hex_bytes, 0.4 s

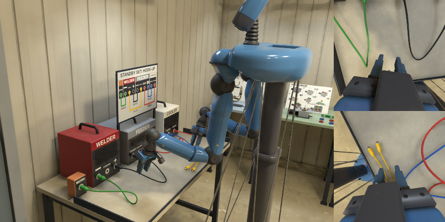R 198 751 1738, -29 92 -28, -69 0 72, 31. L -107 731 1356, -24 94 25, 73 0 68, 34. Base. Camera 1713, 1 29 96, 100 -3 0

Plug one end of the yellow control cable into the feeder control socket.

800800800800800800AA3800800800800800800A24729AEF90B
